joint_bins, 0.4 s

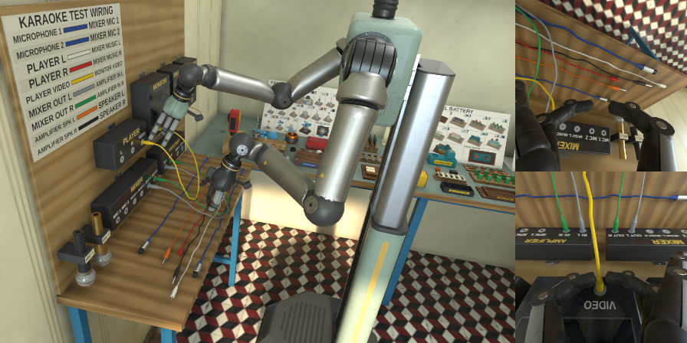R joints 45 -12 -26 66 -37 -89 -33, 690 60 295, 39 2 -92, -14 99 -4, 12, tips 0 -16 129, 23 100 132, 0 13 131, -23 102 129. L joints 3 27 -43 115 66 -89 -86, 462 232 152, 37 16 -92, -40 92 0, 19, tips 0 19 129, 23 -103 129, 0 -18 131, -23 -103 129. Torso joints 935. Base. Camera 129 1147 821, 17 -86 -48, -96 -25 9

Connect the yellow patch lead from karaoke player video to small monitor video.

128 128 128 128 128 128 128 9 128 128 128 128 128 128 128 125 128 128 128 128 128 128 128 128 128 128 128 38 128 128 128 128 128 128 128 128 128 128 128 128 128 128 128 128
